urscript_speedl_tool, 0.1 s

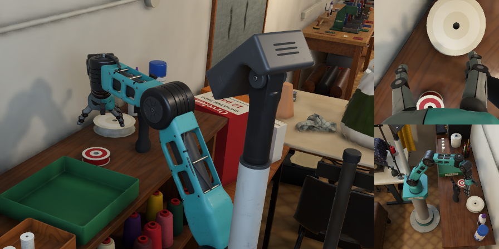R -223 597 1352, -7 90 43, 97 -4 25, 106, tips 0 -64 121, 19 63 123, 0 63 123, -19 63 123. Camera 669, 3 40 92, 100 -7 0

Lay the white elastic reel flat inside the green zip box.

speedl(in_tool([0.123, 0.092, 0.081, -0.09, -0.16, 0.18]), a=5)
rq_move(0)
set_thumb([0.000, 0.000, 0.000])
set_index([0.000, 0.000, 0.000])
set_middle([0.000, 0.000, 0.000])
set_ring([0.000, 0.000, 0.000])
